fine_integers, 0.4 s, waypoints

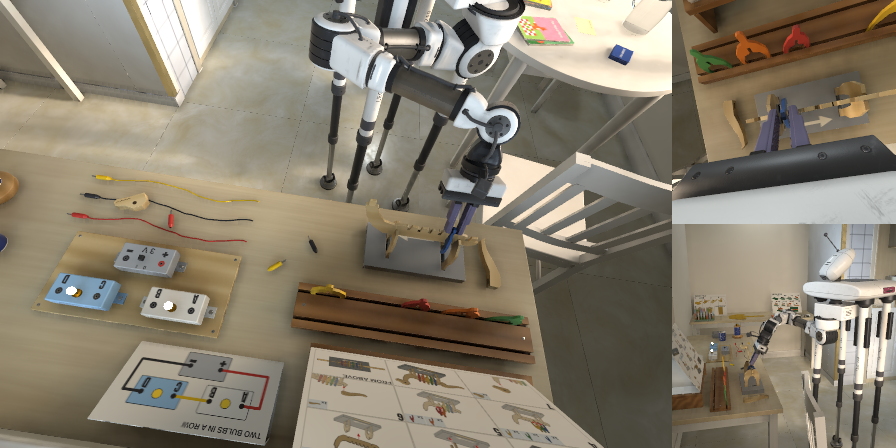R 608 -222 874, 41 -23 -88, -50 -86 -1, 15. Base. Camera 774 -615 1432, -41 25 -88, 38 92 8
60843,-22173,87384,28373,-7687,7075,1470,0,0,0

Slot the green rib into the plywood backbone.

62102,-21810,92702,27875,-8989,6917,3170,-20,-40,-1
